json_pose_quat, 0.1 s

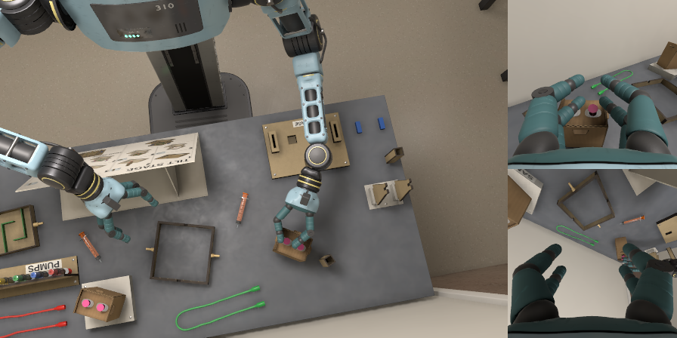R 476 -114 1050, 39 41 -82, -73 69 0, 84, tips 19 -50 131, 19 50 131, -19 50 131, -19 -50 131. L 567 235 936, 87 -45 -21, -47 -88 0, 21, tips 18 19 131, 19 -19 131, -19 -19 131, -19 18 131. Base. Camera 628 138 2101, -21 3 -98, 13 99 0
{"right": {"position": [0.476, -0.114, 1.050], "rotation": [0.274, -0.378, 0.877, 0.118], "gripper": 0.084, "thumb": [0.019, -0.050, 0.131], "index": [0.019, 0.050, 0.131], "middle": [-0.019, 0.050, 0.131], "ring": [-0.019, -0.050, 0.131]}, "left": {"position": [0.567, 0.235, 0.936], "rotation": [0.149, 0.755, -0.188, 0.610], "gripper": 0.021, "thumb": [0.018, 0.019, 0.131], "index": [0.019, -0.019, 0.131], "middle": [-0.019, -0.019, 0.131], "ring": [-0.019, 0.018, 0.131]}, "base": [0.000, 0.000, 0.000]}

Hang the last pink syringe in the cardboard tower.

{"right": {"middle": [-0.019, 0.051, 0.131]}, "left": {"position": [0.548, 0.248, 0.977], "rotation": [0.149, 0.755, -0.189, 0.610], "gripper": 0.022, "index": [0.019, -0.019, 0.132], "middle": [-0.019, -0.018, 0.131], "ring": [-0.019, 0.019, 0.131]}}
